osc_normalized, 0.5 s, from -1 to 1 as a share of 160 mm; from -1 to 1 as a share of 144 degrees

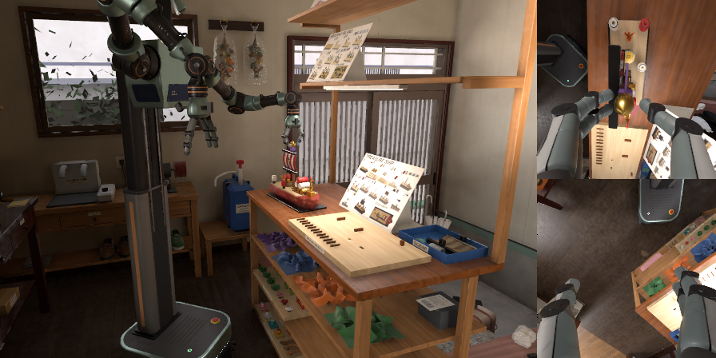R 411 -360 423, 0 0 -100, 0 100 0, 126, tips 0 -75 146, 12 74 147, -12 74 147. L 435 501 311, 0 -1 -100, 71 71 0, 36, tips 0 27 145, 12 -26 146, -12 -27 147. Base. Camera 1013 -1340 593, -35 91 -24, 93 36 -1

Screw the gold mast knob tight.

[0.000, 0.000, 0.000, 0.000, 0.000, 0.000, -1.00, 0.000, 0.000, 0.000, 0.000, 0.000, 0.000, 0.000, 0.000, 0.000, -0.008, 0.009, 0.003, 0.000, 0.001, 0.266, 0.43, 0.000, 0.000, 0.000, 0.000, 0.000, 0.000, 0.000, 0.000, 0.000, 0.000, 0.000, 0.000]
